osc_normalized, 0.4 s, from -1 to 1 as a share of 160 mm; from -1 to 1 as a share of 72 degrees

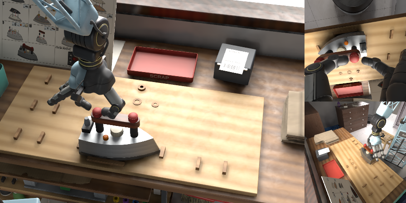R 514 -228 152, 1 2 -100, 48 88 2, 33, tips 0 -29 158, 30 125 157, 0 27 160, -30 124 158. Base. Camera -401 -324 1088, 71 -5 -71, -8 -100 -2

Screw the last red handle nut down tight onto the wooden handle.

[-0.001, -0.001, -0.036, 0.000, 0.000, 0.000, 0.57, 0.000, 0.000, 0.000, 0.000, 0.000, 0.000, 0.000, 0.000, 0.000, 0.000, 0.000, 0.000, 0.000, 0.000, 0.000]
